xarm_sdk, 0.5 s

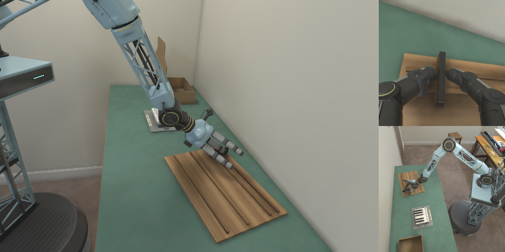R 902 200 52, 68 37 -63, 59 -79 18, 14, tips 0 -20 176, 30 125 157, 0 17 178, -30 125 157. Base. Camera 879 -593 555, -12 87 -47, 98 18 10
arm.set_servo_cartesian([902.4, 199.7, 51.8, 164.5, -49.2, 48.5])
arm.set_gripper_position(75)
arm.move_thumb(0.0, -19.8, 175.8)
arm.move_index(30.3, 124.9, 156.6)
arm.move_middle(0.0, 17.0, 178.2)
arm.move_ring(-30.3, 125.0, 156.5)
base.move(0.0, 0.0, 0.0)

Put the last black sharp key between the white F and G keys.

arm.set_servo_cartesian([902.3, 199.8, 52.0, 164.5, -49.2, 48.5])
arm.set_gripper_position(0)
arm.move_thumb(0.0, -10.6, 173.1)
arm.move_index(30.3, 121.9, 159.6)
arm.move_middle(0.0, 2.2, 173.8)
arm.move_ring(-30.3, 122.0, 159.5)
